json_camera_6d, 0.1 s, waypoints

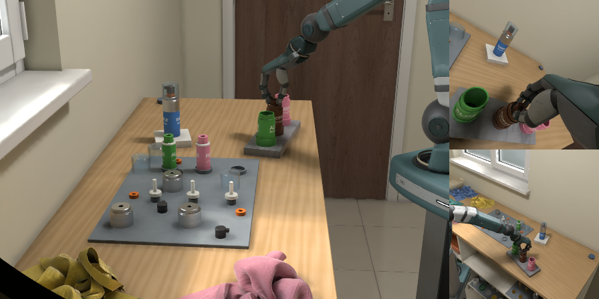R 138 -141 1738, 1 93 36, -77 -22 60, 16, tips 16 31 124, 24 61 125, 7 62 125. Base. Camera 1411, -1 -94 -35
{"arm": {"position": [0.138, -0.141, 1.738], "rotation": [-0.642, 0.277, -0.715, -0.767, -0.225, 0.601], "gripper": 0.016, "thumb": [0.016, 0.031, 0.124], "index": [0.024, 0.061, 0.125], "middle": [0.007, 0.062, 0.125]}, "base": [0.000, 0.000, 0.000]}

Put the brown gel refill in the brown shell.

{"arm": {"position": [0.139, -0.140, 1.738], "rotation": [-0.643, 0.280, -0.713, -0.766, -0.224, 0.603], "gripper": 0.021, "thumb": [0.016, 0.027, 0.124], "index": [0.024, 0.065, 0.125], "middle": [0.007, 0.066, 0.125]}, "base": [0.000, 0.000, -0.001]}
